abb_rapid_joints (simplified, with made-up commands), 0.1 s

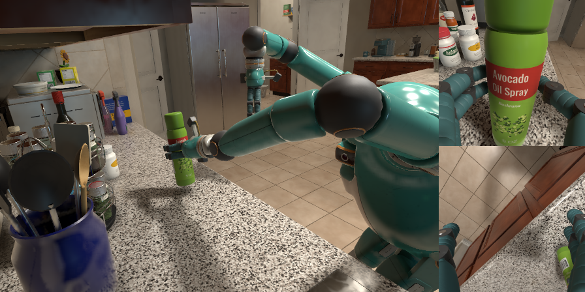R joints 140 52 -80 94 121 -98 -15, 438 -43 206, 0 0 -100, 0 100 0, 126, tips 0 -75 146, 12 74 147, -12 74 147. L joints -42 144 53 99 -67 -11 -88, 654 128 144, 72 -63 -28, -66 -75 -1, 53, tips 0 37 145, 12 -34 146, -12 -34 146. Torso joints 415. Camera 363 871 442, 21 -91 -36, -98 -20 -6
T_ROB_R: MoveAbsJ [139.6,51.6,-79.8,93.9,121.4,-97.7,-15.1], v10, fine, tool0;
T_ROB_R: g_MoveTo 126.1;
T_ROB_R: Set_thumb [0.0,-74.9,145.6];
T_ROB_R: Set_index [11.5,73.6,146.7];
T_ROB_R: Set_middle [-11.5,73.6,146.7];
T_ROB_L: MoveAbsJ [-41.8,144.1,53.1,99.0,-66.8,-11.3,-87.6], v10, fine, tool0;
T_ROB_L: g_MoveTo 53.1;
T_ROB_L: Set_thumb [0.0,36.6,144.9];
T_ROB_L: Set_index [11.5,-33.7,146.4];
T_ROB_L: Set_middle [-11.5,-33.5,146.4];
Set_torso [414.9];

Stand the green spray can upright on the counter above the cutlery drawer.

T_ROB_R: MoveAbsJ [139.6,51.6,-79.8,93.9,121.4,-97.6,-15.1], v10, fine, tool0;
T_ROB_L: MoveAbsJ [-45.6,145.4,52.8,98.8,-65.7,-22.1,-89.8], v200, fine, tool0;
T_ROB_L: g_MoveTo 38.6;
T_ROB_L: Set_thumb [0.0,8.1,137.1];
T_ROB_L: Set_index [11.5,-10.7,140.5];
T_ROB_L: Set_middle [-11.5,-10.6,140.5];
